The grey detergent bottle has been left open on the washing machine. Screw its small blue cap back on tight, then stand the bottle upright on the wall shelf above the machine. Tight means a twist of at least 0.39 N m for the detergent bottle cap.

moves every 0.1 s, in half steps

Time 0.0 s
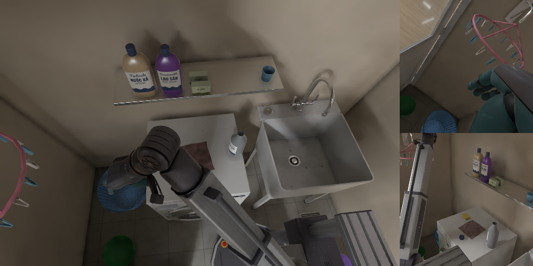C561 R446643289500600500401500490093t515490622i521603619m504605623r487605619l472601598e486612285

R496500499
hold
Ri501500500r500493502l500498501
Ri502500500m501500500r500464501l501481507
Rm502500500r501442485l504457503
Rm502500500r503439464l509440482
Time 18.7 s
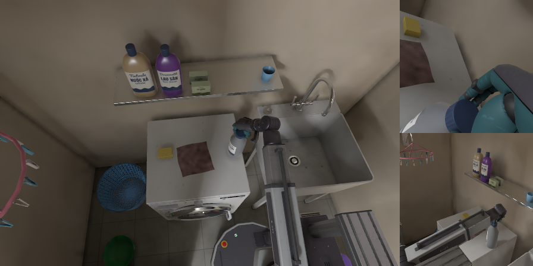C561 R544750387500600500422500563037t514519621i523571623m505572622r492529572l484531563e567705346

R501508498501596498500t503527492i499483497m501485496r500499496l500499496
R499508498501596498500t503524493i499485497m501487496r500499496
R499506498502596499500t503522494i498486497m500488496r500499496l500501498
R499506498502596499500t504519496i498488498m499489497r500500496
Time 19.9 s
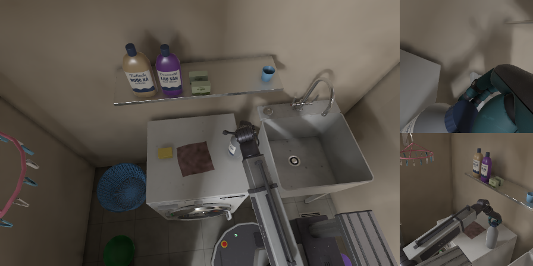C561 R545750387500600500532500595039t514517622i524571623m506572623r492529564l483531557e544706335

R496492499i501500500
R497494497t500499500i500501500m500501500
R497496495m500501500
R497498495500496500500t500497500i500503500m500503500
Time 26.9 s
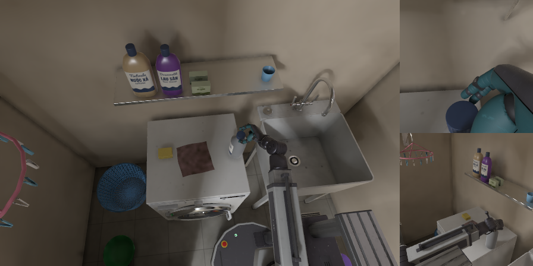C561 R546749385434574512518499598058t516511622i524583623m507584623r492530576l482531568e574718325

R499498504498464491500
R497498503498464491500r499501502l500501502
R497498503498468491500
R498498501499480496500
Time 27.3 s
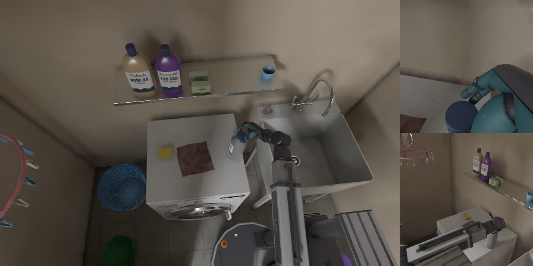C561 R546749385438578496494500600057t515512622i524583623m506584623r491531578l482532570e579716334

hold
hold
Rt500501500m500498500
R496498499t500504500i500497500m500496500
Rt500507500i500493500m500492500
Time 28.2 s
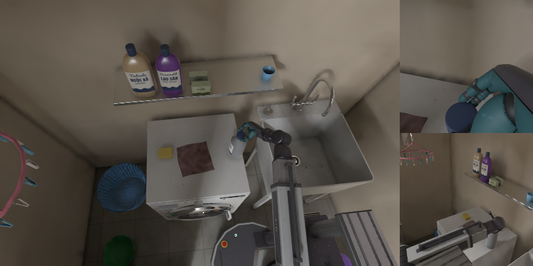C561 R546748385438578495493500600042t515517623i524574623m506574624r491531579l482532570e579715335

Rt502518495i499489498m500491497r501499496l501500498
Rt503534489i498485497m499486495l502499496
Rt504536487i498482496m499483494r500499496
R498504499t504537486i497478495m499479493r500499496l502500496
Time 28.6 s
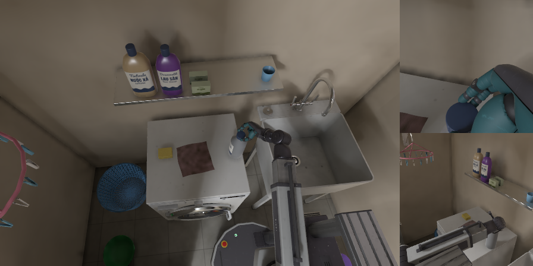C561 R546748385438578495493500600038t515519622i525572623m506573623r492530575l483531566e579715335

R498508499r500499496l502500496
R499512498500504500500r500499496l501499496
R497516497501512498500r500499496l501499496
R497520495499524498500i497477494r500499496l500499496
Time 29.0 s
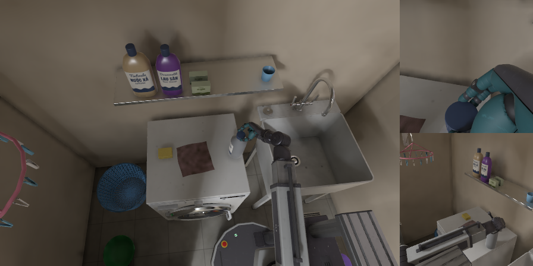C561 R546749385438578500498499600038t517519621i524572623m506572623r492529570l484530561e578716334

R497522495498534499500m499479492r500499496
R497522495500538500500r500499496l500500498
R495522495501540498500r500500496l500501499
R493522494499542498500
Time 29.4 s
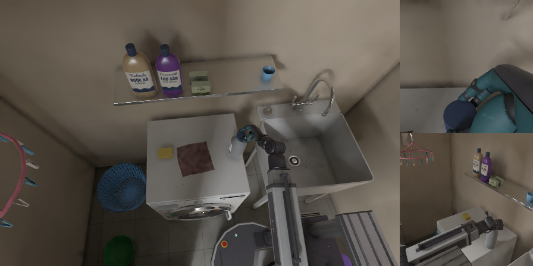C561 R546750385439578517525499597038t520519621i525572623m506571622r492528567l483530558e573717325

R493524496499540498500
R493524496499540498500r500500497l501501499
R492524498499538498500
R492524500499524498500
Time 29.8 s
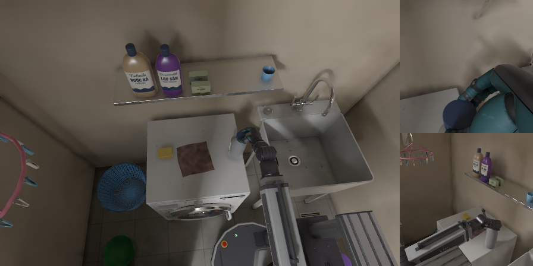C561 R546750384446578532550499587038t521519621i525572623m506571622r492528565l484531556e564718319

R493522502496510499500
R495522503
hold
hold
R495518503501502502500
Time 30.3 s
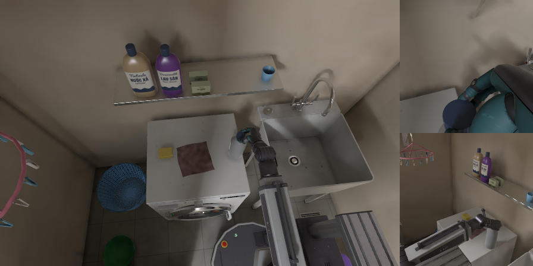C561 R546750384446577533551500586038t521519621i525572623m506571622r492528565l484531556e563718318

R498514501504502507500
R498510501504502509500
R498504501504500509500
R498500501502500507500
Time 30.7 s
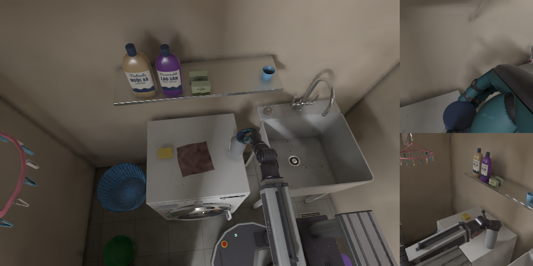C561 R546750384441572536551500586038t519518622i525572623m505571622r492528565l484531556e565720316

R498496501
R499490502
R499484502
R499478502t503537486
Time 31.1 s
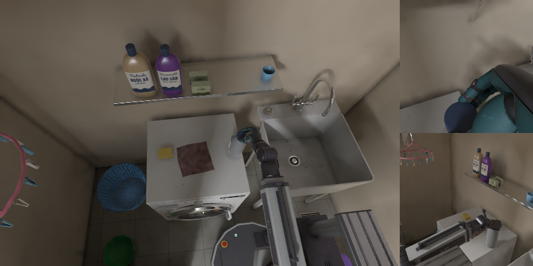C561 R546748385440572535551500586038t515518622i524571623m505571623r492528565l484531556e565718317

R498474499
R499474498t507537486
R499480498
R500488500
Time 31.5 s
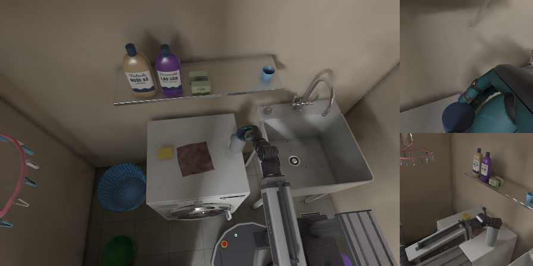C561 R546744385440572536552500586037t518518622i524571623m505569622r492528565l484531556e565715317

hold
R499496498m500483494
hold
hold
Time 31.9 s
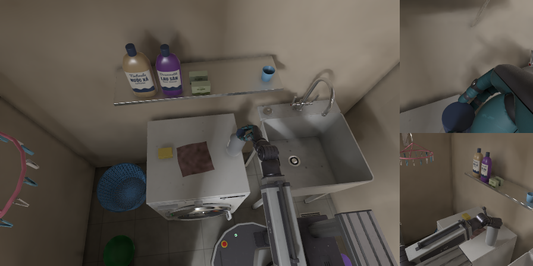C561 R546744385440572536552500586037t518518622i524571623m505569622r492528565l484531556e565715317

R499490498
R499476498t505538485e502478499
R499460498e502462499
R499450498e502454499
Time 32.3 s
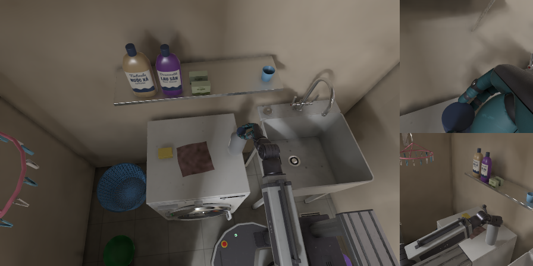C561 R546739385441572536552500586037t519518622i524571623m505569623r492528565l484531556e565711317

R499456496e502460499
R499464496e502466499
R499478498e503476497
hold
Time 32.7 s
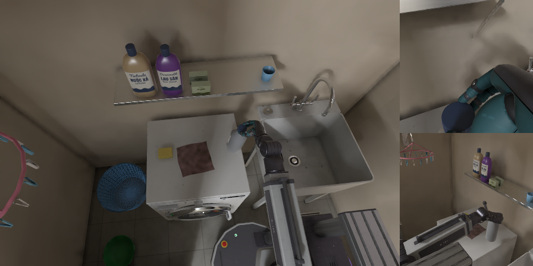C561 R546733385440572536552500586037t519518622i524571623m505569623r492528565l484531556e565704317

hold
hold
hold
hold
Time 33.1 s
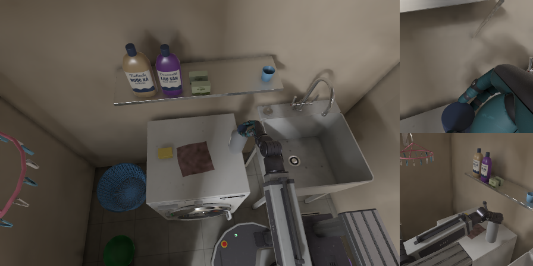C561 R546733385441572536552500586037t519518622i524571623m505569623r492528565l484531556e565704317

R499472498
R499446498
R499420496502502501500
R499404496
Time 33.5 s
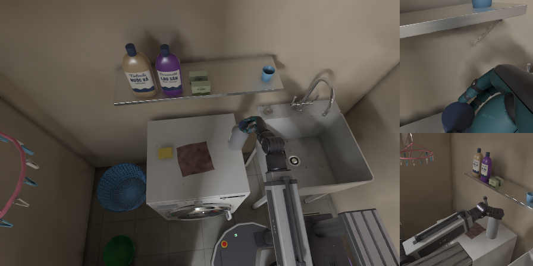C561 R546724385441572536552500585037t519518622i524571623m505569623r492528565l484531556e565697317

R499390496499502502500
R499384496499502502500
R500384494500502500500t505538485i497477494
R500384494502502501500
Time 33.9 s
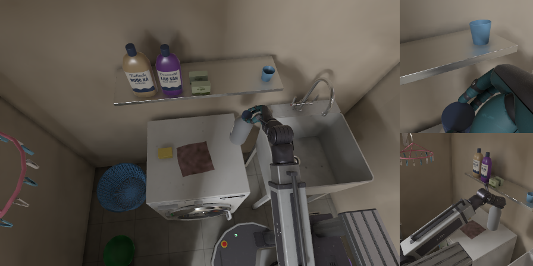C561 R547698384442572537554500584037t519518622i524571623m505569622r492528565l484531556e564678318

R499382496502502501500
R499382496499502502500
R499382498499502502500
R498384499502502501500
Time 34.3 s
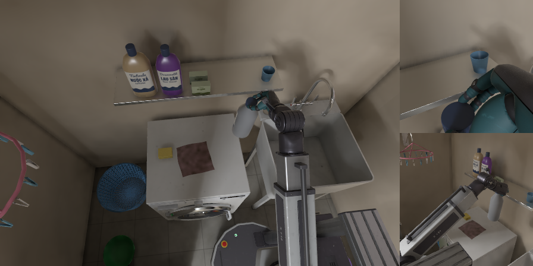C561 R547677384442572538555501583037t520518622i524571623m505568622r492528565l484531556e564657319

R498384501502502501500
R497382505501504502500
R497384512
R497386520500504500500
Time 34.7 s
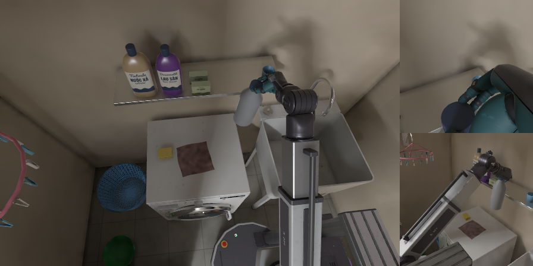C561 R547650386443572540557500582037t521518622i524571623m505568622r492528565l484531556e563636323

R496392532500504500500
R494398546502504501500
R492418562502504501500
R490438576501504502500
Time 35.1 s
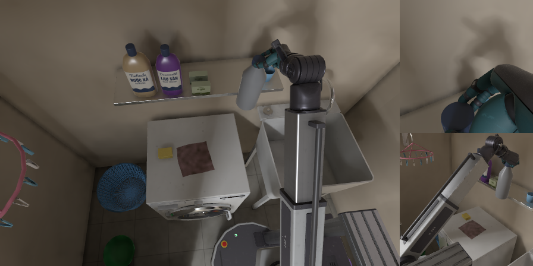C561 R546631398444572541560500580037t521518622i524571623m505568622r492528565l484531556e561616333

R489466580501504502500
R490486576502504501500
R491500566502504501500
R493508558502504501500
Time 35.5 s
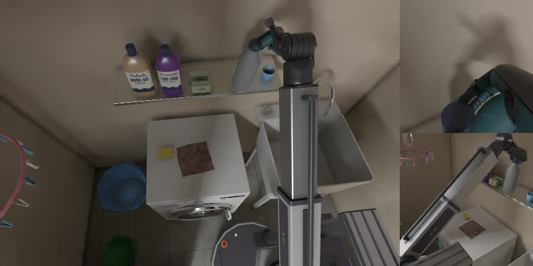C561 R545629414445572542562501579037t521518622i524571623m505568622r492528565l484531556e558612349

R493510548
R494512540502502501500
R494510531
R496510524t502539485
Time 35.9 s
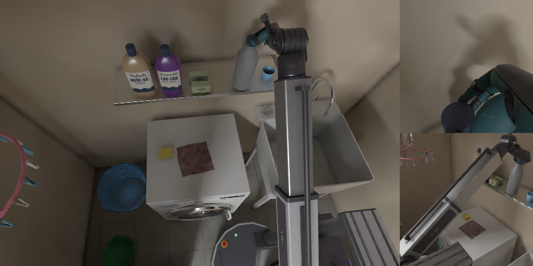C561 R544632424446572543562500578037t521518622i524571623m505568622r492528565l484531556e556614358

R495508519
R496506514
R498506506500502500500
R498508499
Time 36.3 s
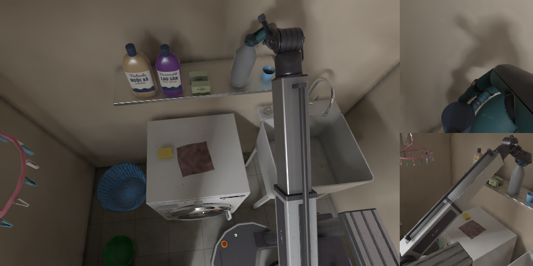C561 R544635427446572544563500578037t519518622i524571623m505568623r492528565l484531556e556617361

R497510495
R497510495
hold
hold
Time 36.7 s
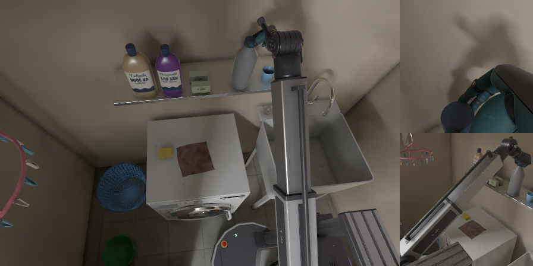C561 R543637426446572544563500578037t521518622i524571623m505568622r492528565l484531556e556618361

hold
Rt500520495i499489498m500492497
R496498499t499500500i500501500m500501500r500500499
Rt500499500r500500499
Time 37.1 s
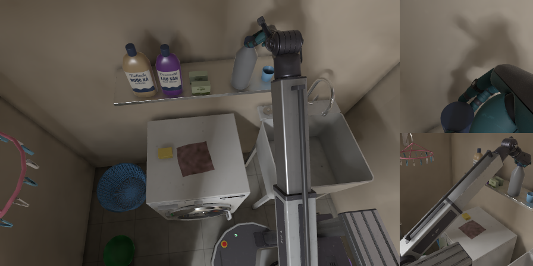C561 R543637427446572544563500578039t521516622i524572623m505569622r492528565l484531556e556618361

Ri500501500m500501500r499500500
Rt500500499i500501500m500501500r499500500
Ri500501500m500501500r500500499
Rt499497499i500505500m500505500r501500500l500500501
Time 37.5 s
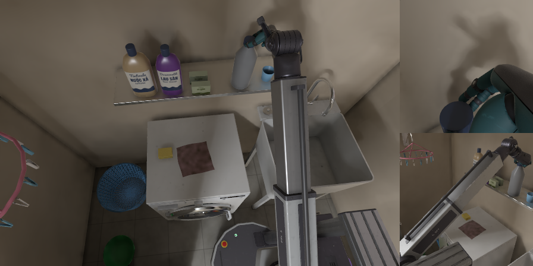C561 R543637427446572544563500578043t521514622i524574623m505571622r492528565l484531556e556618361

R497496495t496496500i500507500m500509500r500500504l499500502
Rt494494500i500509499m501512500r499502509l499500507
Rt494492500i500510499m501512500l499500510
Rt496492500i500510499m501511500r499502508l500501508
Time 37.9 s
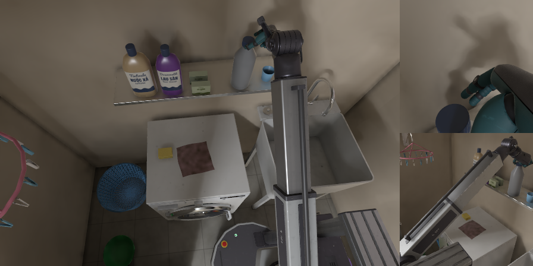C561 R543636427446572544563500578064t515506622i524585622m506584622r491530573l482531564e556618361

R499498496t499497500i499505500l500501507
R508492486i500503500r500501503l500501502
R522486473l500501502
R536480452i500501500l500501502
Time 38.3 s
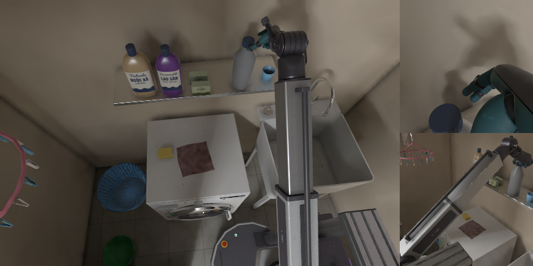C561 R546635424446572544563500578070t515504622i524589622m506589622r491531577l482532568e558617359

R541478430l500500503
R538476413l500500501
R532478405l500500501
R528478404l500500501
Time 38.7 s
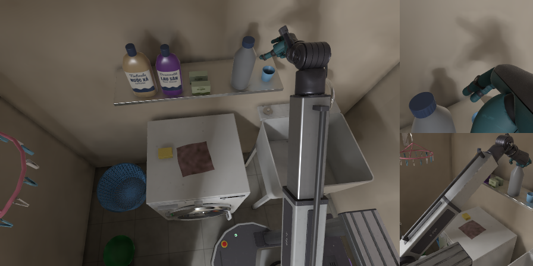C561 R555630405446572544563500577070t515504622i524590622m506589622r491531578l482532569e565615344

R526480412
R521484431
R513488452
R505494474
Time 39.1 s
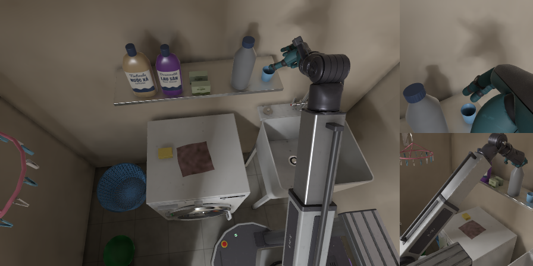C561 R559628392446572544563500578070t515504622i524590622m506589622r491531578l482532570e570613330

hold
hold
hold
hold
